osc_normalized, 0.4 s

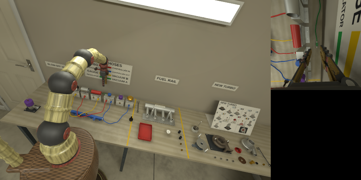R 767 -147 1022, 3 -1 -100, 98 -18 3, 34. Base. Camera -298 -264 1867, 75 -16 -64, -8 -98 15

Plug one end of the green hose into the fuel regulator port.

[0.067, -0.007, -0.467, -0.007, 0.004, -0.053, 0.48, 0.000, 0.000, 0.000]
